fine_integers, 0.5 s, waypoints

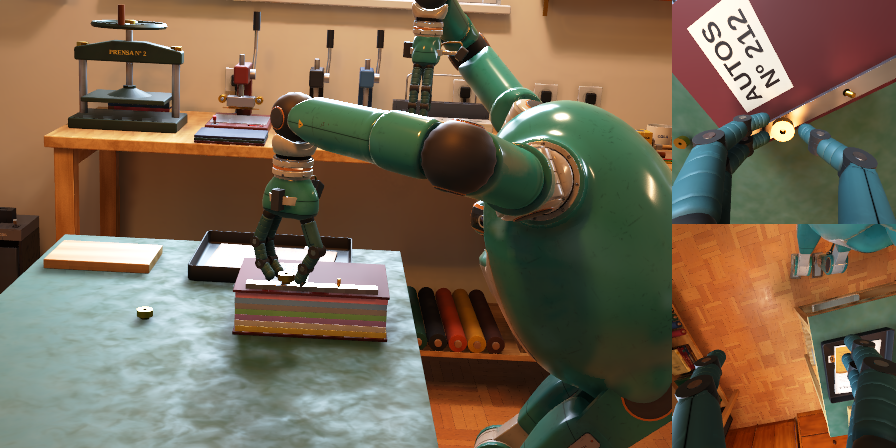R 309 -226 280, 0 0 -100, 0 100 0, 126, tips 0 -75 146, 12 74 147, -12 74 147. L 424 379 100, 1 1 -100, -94 35 -1, 31, tips 0 24 145, 12 -24 147, -12 -23 147. Base. Camera 79 1731 538, 19 -95 -25, -98 -21 5
30859,-22627,28023,-19,31403,30,12610,0,-7489,14558,1152,7364,14674,-1151,7364,14674,42389,37871,9961,-17866,25664,-31,3077,0,2449,14547,1152,-2352,14652,-1151,-2322,14693,0,0,0

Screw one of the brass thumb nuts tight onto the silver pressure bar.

30856,-22601,28040,-20,31400,34,12610,0,-7487,14559,1152,7361,14675,-1151,7361,14675,42428,37677,10004,-28685,12688,-110,3142,0,2461,14544,1152,-2378,14654,-1151,-2344,14692,-2,7,1
